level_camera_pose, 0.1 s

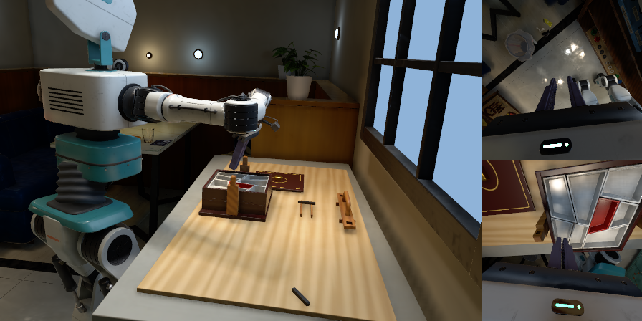R -11 391 1302, -31 94 14, -40 0 -92, 4. L -525 336 1717, 0 100 1, 82 0 -57, 28. Base. Camera 519, 1 27 96, 100 -4 0
R497598576469594514460500408004 L369584679500600501582500443028 B500500500

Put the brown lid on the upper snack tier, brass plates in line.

R498587576469594514460500408007
